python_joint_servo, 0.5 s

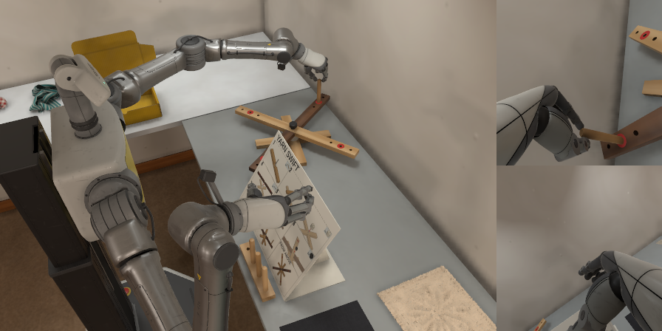R joints 12 63 55 129 -95 91 -93, 423 -369 456, 53 73 -43, 81 -59 0, 104, tips 9 -10 133, 25 112 135, 7 113 135, -11 113 131. L joints 76 51 -72 58 84 -37 -24, 905 367 178, 35 24 -91, -73 67 -11, 7, tips 16 -34 134, 17 -66 135, 7 -48 68, -11 -46 60. Torso joints 688. Base. Camera 183 -953 1125, 21 70 -69, 94 -34 -6
right.servo_j([0.213, 1.091, 0.963, 2.259, -1.659, 1.594, -1.622])
right.gripper.move(0.104)
right.move_thumb(0.009, -0.010, 0.133)
right.move_index(0.025, 0.112, 0.135)
right.move_middle(0.007, 0.113, 0.135)
right.move_ring(-0.011, 0.113, 0.131)
left.servo_j([1.323, 0.892, -1.254, 1.013, 1.472, -0.650, -0.426])
left.gripper.move(0.007)
left.move_thumb(0.016, -0.034, 0.134)
left.move_index(0.017, -0.066, 0.135)
left.move_middle(0.007, -0.048, 0.068)
left.move_ring(-0.011, -0.046, 0.060)
torso.move(0.688)
base.move(0.000, 0.000, 0.000)

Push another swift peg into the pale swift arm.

right.servo_j([0.212, 1.090, 0.962, 2.259, -1.660, 1.593, -1.623])
left.servo_j([1.383, 1.062, -1.281, 1.401, 1.403, -0.702, -0.224])
left.gripper.move(0.024)
left.move_thumb(0.014, -0.023, 0.134)
left.move_index(0.016, -0.078, 0.135)
left.move_middle(0.007, -0.047, 0.079)
left.move_ring(-0.011, -0.044, 0.071)
